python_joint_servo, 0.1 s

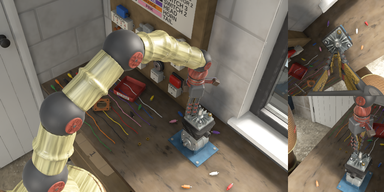R joints 30 25 28 76 1 51 -145, 598 -325 264, 1 1 -100, -91 -41 -1, 12. Torso joints 334. Base. Camera -320 -410 1306, 65 21 -73, 32 -95 2
arm.servo_j([0.526, 0.438, 0.482, 1.324, 0.014, 0.888, -2.526])
arm.gripper.move(0.012)
torso.move(0.334)
base.move(0.000, 0.000, 0.000)

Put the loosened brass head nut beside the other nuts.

arm.servo_j([0.526, 0.430, 0.480, 1.328, 0.013, 0.894, -2.523])
arm.gripper.move(0.007)
